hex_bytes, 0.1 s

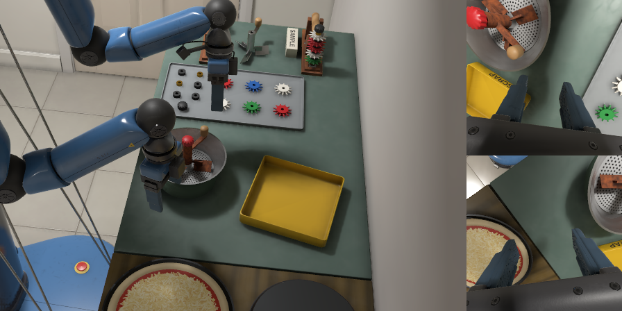R -79 1065 889, 7 100 2, 41 -5 91, 75. L 28 1066 1188, 2 96 -29, 3 29 96, 46. Base. Camera 1217, 5 73 69, 100 -6 0

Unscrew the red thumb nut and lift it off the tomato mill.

84E9227E07E37F88B34168E882283C8957EC7B7A73800800800
